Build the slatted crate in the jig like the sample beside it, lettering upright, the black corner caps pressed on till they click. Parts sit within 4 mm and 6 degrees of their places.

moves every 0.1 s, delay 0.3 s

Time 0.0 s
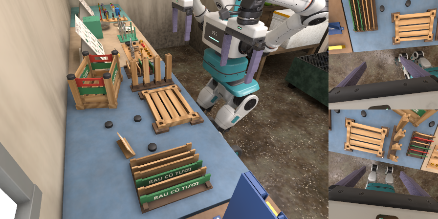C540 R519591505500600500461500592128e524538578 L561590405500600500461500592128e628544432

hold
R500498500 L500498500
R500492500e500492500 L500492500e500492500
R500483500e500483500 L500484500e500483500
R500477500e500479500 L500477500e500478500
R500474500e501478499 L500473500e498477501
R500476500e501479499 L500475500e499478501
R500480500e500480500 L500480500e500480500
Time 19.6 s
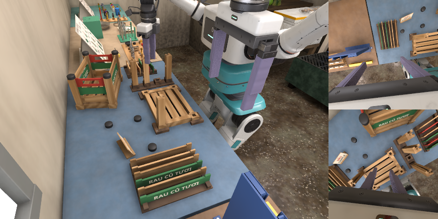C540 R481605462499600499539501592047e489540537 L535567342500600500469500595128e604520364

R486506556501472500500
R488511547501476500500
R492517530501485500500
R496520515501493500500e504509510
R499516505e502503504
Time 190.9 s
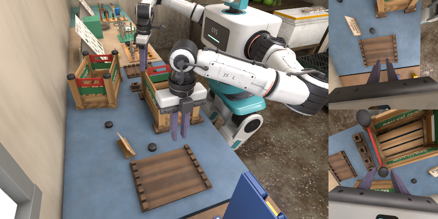C540 R471622478492600501487500401056e486552552 L509617352500600499595500532020e581568341

R500484501 L492509511
R498471505 L484516521
R496461511 L475523531500501500500
R491464523500500499500 L471528538
R486474537500500498500 L469530540501501500500
R482488548500500498500 L470535539e466508514
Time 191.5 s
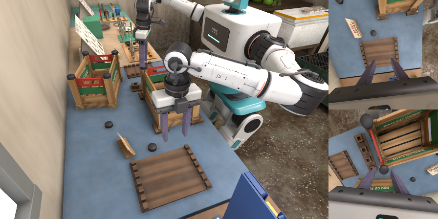C540 R471617478493600501487500401056e488549552 L506620355500600499595500533056e576568342

R480499554500500498500 L473540535500501501500
R479505557e516513536 L480544526
R479506557501500498500e517512533 L487545516500501501500
R479505556 L493536508
R479505557501500499500 L497525503
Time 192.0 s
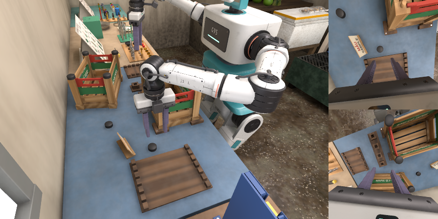C540 R462603500495600500487499401056e494550568 L488639378501600500595500531056e557573349

R479505557500500499500 L500515501
R480506555500500498500 L500507500
R482511548
R486516538
R491519523501500500500
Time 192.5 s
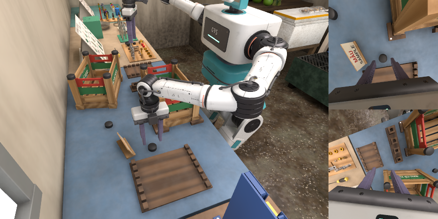C540 R451606532498600499488499401056e503558583 L485656383500600500595500530056e553580352

R496519510
R499514503
R500507500
hold
hold
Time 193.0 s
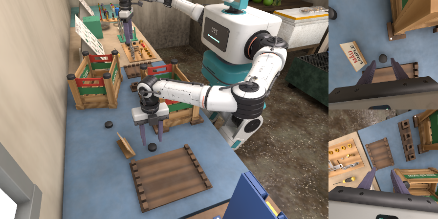C540 R444614549500600500488500401056e506563588 L485657383500600500595500530056e553581352

hold
R500500500 L500505500
L500512500
L500518500
L500521500
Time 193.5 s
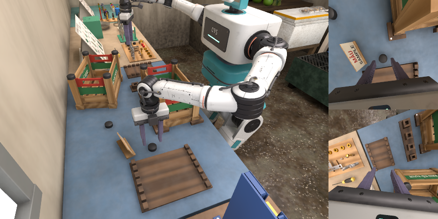C540 R444616549500600500487500401056e506564589 L485657383500600500595500530056e553581352

L500518500
L500512500
L500506500
hold
hold
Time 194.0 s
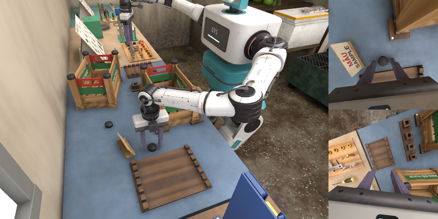C540 R444616549500600500488500401056e506564589 L485665382500600500595500530056e552585352

L500500500500500500460
L500500500500500500460
L500500500500500500460
L500500500500500500460
L500500500500500500490
L500500500500500500490
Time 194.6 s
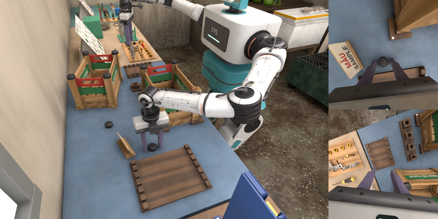C540 R444616549500600500487500401056e506564589 L485667382500600500595500530044e552586353

L500500500500500500490
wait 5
L500491500
L501480501
L506464506e503481496
Re500495499 L512452511
L522448520501500499500
L531452529
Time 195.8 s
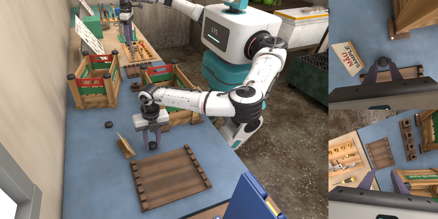C540 R444616549500600500488500401056e506564589 L485663383500600500595501530036e553584352

L537459534
L540463537
L541465538
L541466539e498481503
L542466539e495478506
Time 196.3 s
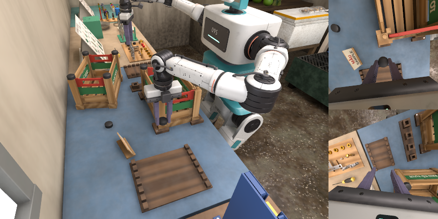C540 R444616549500600500488500401056e507563589 L496639393499600500595501530036e558573349

L541466539e492476509
L539468537
L535473534
L527490526
L518506518
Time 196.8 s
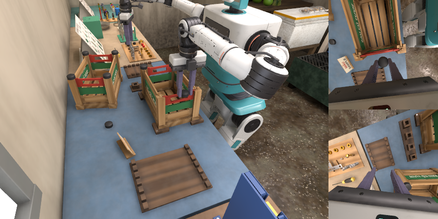C540 R444616549500600500487500401056e507563589 L521618416499600500595501530036e557561351

L509513510
L503513504
L501508501
L500503500
hold
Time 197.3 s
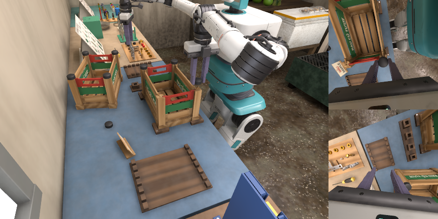C540 R444616549500600500488500401056e507563589 L533615428500600500595500530036e552556355

L499501500
hold
hold
hold
L501502499
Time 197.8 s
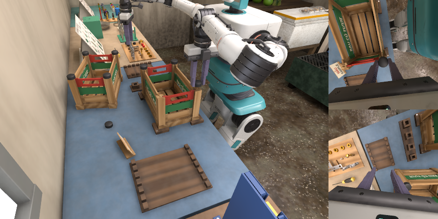C540 R444616549500600500488500401056e507563589 L533617428500600500595500530036e551557355

L501504498499500500500
L500507498
L500510499
L500511500
L500512500
L500511500
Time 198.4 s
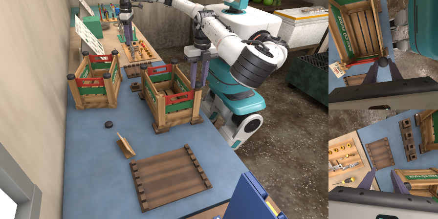C540 R444616549500600500487500401056e507563589 L534619427500600499595500530036e551558355

L500509500
L500509499
L500510499
hold
hold
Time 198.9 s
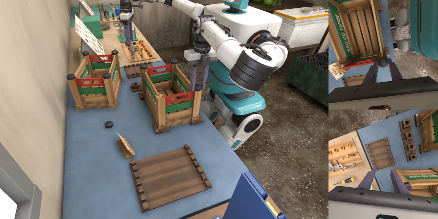C540 R444616549500600500488500401056e507563589 L534622428500600500595500530036e551560355

hold
hold
L500502499
L500503499500500500520
hold
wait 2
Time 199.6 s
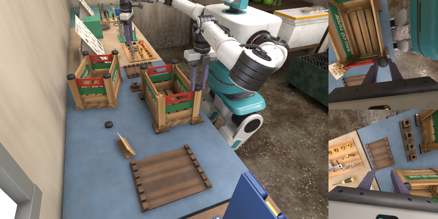C540 R444616549500600500487500401056e507563589 L534622428500600500595500530036e551560355

L500502500
hold
L500499500
L500492500
L499484500
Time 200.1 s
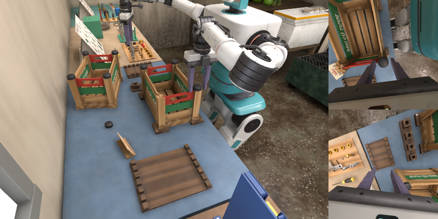C540 R444616549500600500487500401056e507563589 L534623428500600500595501530056e551561355

L493474500500498500500
L484470499501496500500
L468479497503492501500
L454492496504487502500
L443501495505484502500e492505504
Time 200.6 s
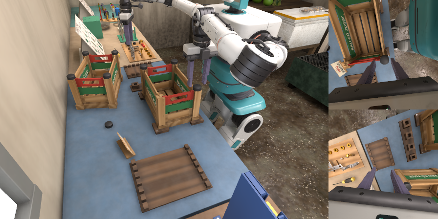C540 R444616549500600500488500401056e507563589 L532616427500600500595501531056e551557355

L437507495505483503500e490507505
L435512494505483504500e487509508
L435516494505482505500
L436519494505482505500
L438522495504482506500
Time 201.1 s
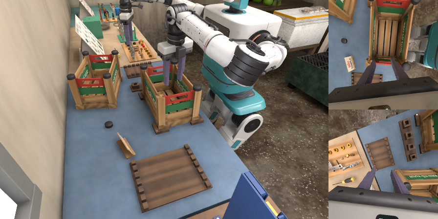C540 R444616549500600500488500401056e507563589 L503612425496600508583499556056e548558358

L438524495504482506500e483511515
L438525494504482506500
L438526494503482507500
L438527494502483507500
L440529494502483507500
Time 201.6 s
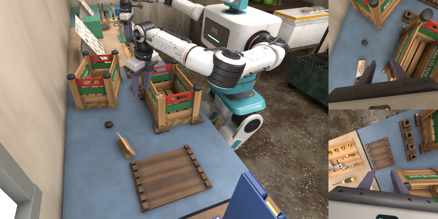C540 R444616549500600500487500401056e507563589 L469623422484598513560499580056e538565365

L445534494502484507500
L456541495501488506500e486520526
L469546497501491504500
L482539499500495503500
L492529500500498502500
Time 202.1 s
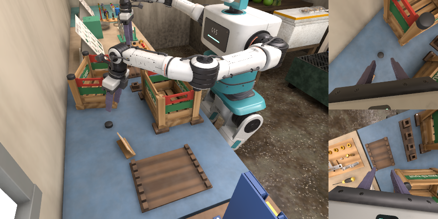C540 R444616549500600500488500401056e507563589 L437640418471595511533499595056e527575379

L498517500
L500509500
hold
hold
hold
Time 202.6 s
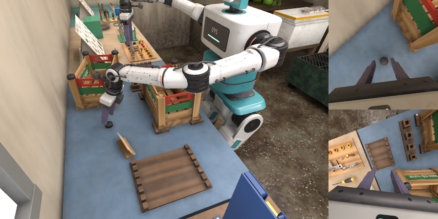C540 R444616549500600500488500401056e507563589 L431656417468594509526499596056e523584387

hold
L499505500
L499511500
L500518501
L500521501499500501500
L500517500
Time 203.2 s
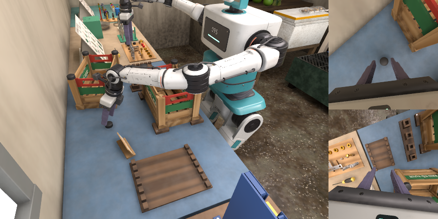C540 R444616549500600500487500401056e507563589 L430658417467594509526500597056e523585388

L500512500
hold
L500502500
L500500500500500500460
L500500500500500500460
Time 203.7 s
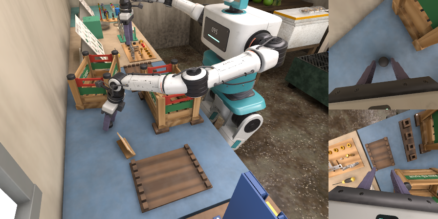C540 R444616549500600500488500401056e507562589 L430666418467594508526501596056e523590389

L500500500500500500460
L500500500500500500460
L500500500500500500490
L500500500500500500490
L500500500500500500490
hold
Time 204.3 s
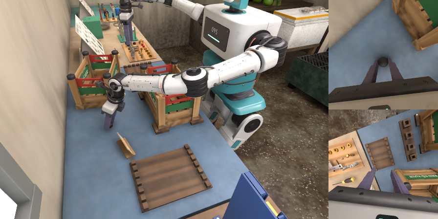C540 R444616549500600500488500401056e507563589 L430666418467594508526501596037e523590389

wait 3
L501492500
L502481500
R500500500 L507465499e502478485
L514453499e508470476
L527449498501500499500
L539451498
L548457498
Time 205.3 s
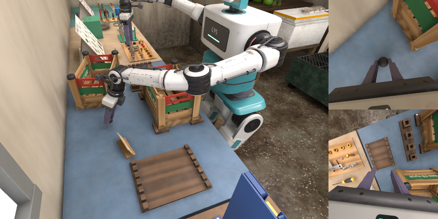C540 R444616549500600500487500401056e507563589 L432655417466594508526501597037e524585386

L553462497e529477464
L555464497e530479468
L555464497e531481472
L555465497e531482476
L554466497e531484479
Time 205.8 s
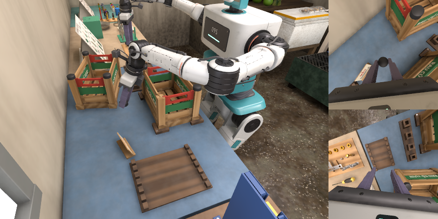C540 R444616549500600500487500401056e507562589 L456631416466594509526501597037e537571365

L550468498e528487483
L545475498e525489487
L533492498
L521508499
L511513500
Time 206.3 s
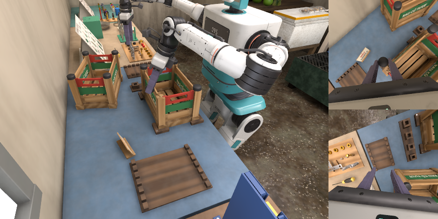C540 R444616549500600500488500401056e507563589 L483614415466594509526500597037e554562352

L504512500
L500508500
hold
L500501500
hold
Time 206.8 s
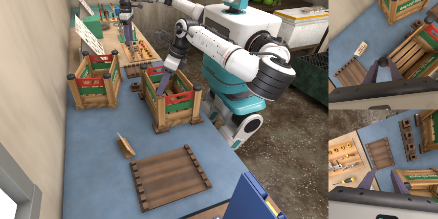C540 R444616549500600500487500401056e507563589 L493616414467594509526500597037e561563348

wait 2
L500502500
L500504500
L501507500
L500510500
L500512500
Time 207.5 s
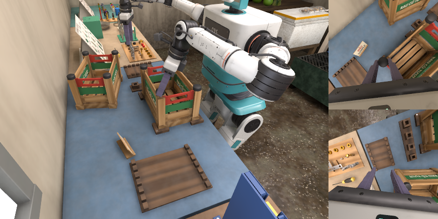C540 R444616549500600500488500401056e507563589 L493617414467594509526500596037e560563348

L500512501
L500510500
L501512500
L501513500
L501513500
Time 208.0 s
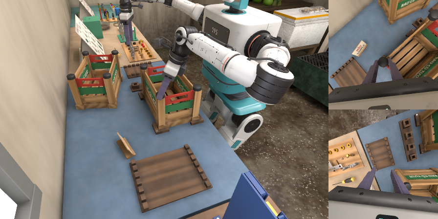C540 R444616549500600500488500401056e507563589 L493621414466594509526500597037e561565348

L501514500
hold
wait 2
L500500499500500498500
L501500500500500497520
hold
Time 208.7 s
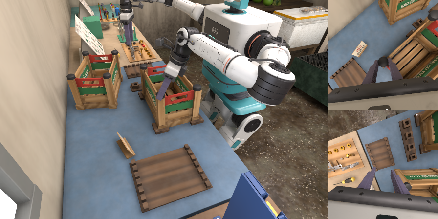C540 R444616549500600500488500401056e507563589 L493621414464593509526501596037e561566348

hold
hold
L500498500
L500491500
L500481499
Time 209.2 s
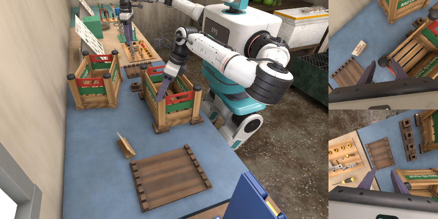C540 R444616549500600500487500401056e507563589 L493621414467594509526500596057e560566348

L502466494
L504453487
L508449476
L511454465e526487492
L512469462
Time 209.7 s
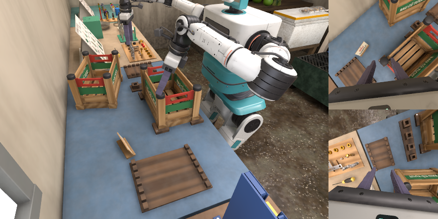C540 R444616549500600500488500401056e507563589 L494610412467594509526500597057e561562348

L512485466
L508503477
L503514487
L501514495
L500508499
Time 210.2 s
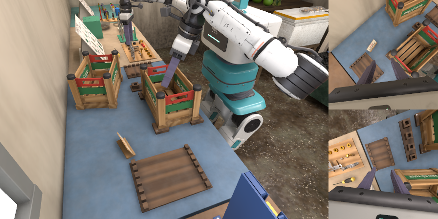C540 R444616549500600500488500401056e507562589 L500592395467594509526500596057e574558344

L500503500
hold
hold
hold
hold
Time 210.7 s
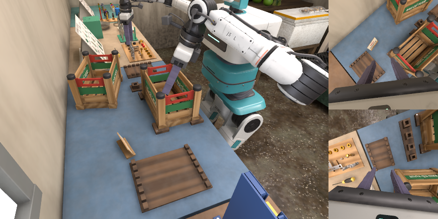C540 R444616549500600500487500401056e507562589 L501597393467594509526500596057e577561343

hold
hold
hold
hold
hold
